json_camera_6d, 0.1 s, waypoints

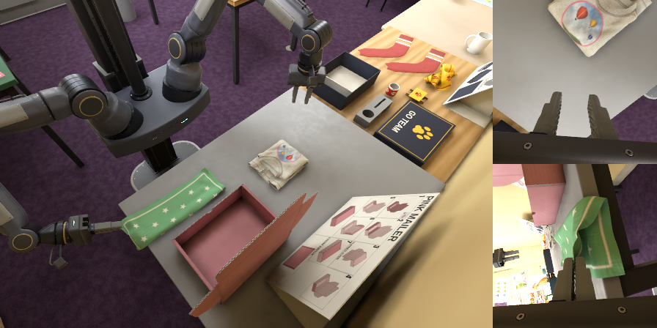R -400 193 810, 91 -5 42, -31 59 74, 2. L 186 -223 893, -2 55 84, -99 -11 5, 31. Base. Camera 832, 2 -55 -83
{"right": {"position": [-0.400, 0.193, 0.810], "rotation": [0.284, 0.804, -0.523, -0.307, 0.593, 0.745], "gripper": 0.002}, "left": {"position": [0.186, -0.223, 0.893], "rotation": [-0.121, 0.831, -0.543, -0.993, -0.110, 0.053], "gripper": 0.031}, "base": [0.000, 0.000, 0.000]}

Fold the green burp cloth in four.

{"right": {"position": [-0.407, 0.193, 0.808], "rotation": [0.229, 0.816, -0.530, -0.312, 0.578, 0.754], "gripper": 0.000}, "left": {"position": [0.186, -0.223, 0.893], "rotation": [-0.124, 0.830, -0.544, -0.992, -0.112, 0.055], "gripper": 0.031}, "base": [0.000, 0.001, 0.000]}
